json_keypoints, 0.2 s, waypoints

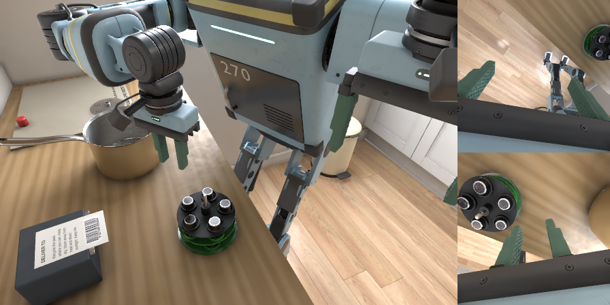R 386 25 139, 0 1 -100, 24 -97 0, 36. L 343 368 303, 0 0 -100, 0 -100 0, 110. Base. Camera 626 392 506, -57 -52 -64, -67 74 -1
{"right": {"points": [386.0, 24.2, 259.2, 379.6, 52.2, 139.3, 393.1, -2.4, 139.1]}, "left": {"points": [343.0, 368.4, 422.8, 343.2, 303.2, 302.9, 343.1, 433.2, 302.7]}, "base": [0.0, 0.0, 0.000]}

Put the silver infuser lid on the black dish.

{"right": {"points": [376.9, -75.9, 275.6, 370.4, -48.7, 155.6, 383.7, -103.3, 155.7]}, "left": {"points": [342.9, 369.4, 422.5, 342.9, 304.3, 302.5, 342.8, 434.3, 302.5]}, "base": [-0.5, 0.2, 0.000]}
